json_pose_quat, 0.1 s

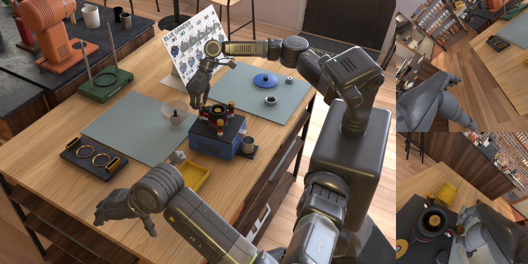R 562 -211 186, -1 -1 -100, 17 99 -1, 24, tips 15 28 124, 24 67 125, 6 66 125, -10 43 56, -22 42 51. L 399 486 409, 0 0 -100, -100 0 0, 96, tips 15 12 123, 21 -106 124, 4 -106 125, -13 -107 122, -28 -104 102. Base. Camera 27 858 1142, 34 -65 -68, -90 -44 -2
{"right": {"position": [0.562, -0.211, 0.186], "rotation": [0.003, -0.084, -0.996, 0.005], "gripper": 0.024, "thumb": [0.015, 0.028, 0.124], "index": [0.024, 0.067, 0.125], "middle": [0.006, 0.066, 0.125], "ring": [-0.010, 0.043, 0.056], "little": [-0.022, 0.042, 0.051]}, "left": {"position": [0.399, 0.486, 0.409], "rotation": [0.001, -0.707, 0.708, 0.000], "gripper": 0.096, "thumb": [0.015, 0.012, 0.123], "index": [0.021, -0.106, 0.124], "middle": [0.004, -0.106, 0.125], "ring": [-0.013, -0.107, 0.122], "little": [-0.028, -0.104, 0.102]}, "base": [0.000, 0.000, 0.000]}

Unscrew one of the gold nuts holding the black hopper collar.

{"right": {"position": [0.562, -0.211, 0.187], "rotation": [0.000, -0.306, -0.952, 0.002], "gripper": 0.027, "thumb": [0.014, 0.025, 0.124], "middle": [0.006, 0.068, 0.125], "ring": [-0.010, 0.040, 0.059], "little": [-0.021, 0.039, 0.054]}, "left": {"position": [0.398, 0.487, 0.409]}}
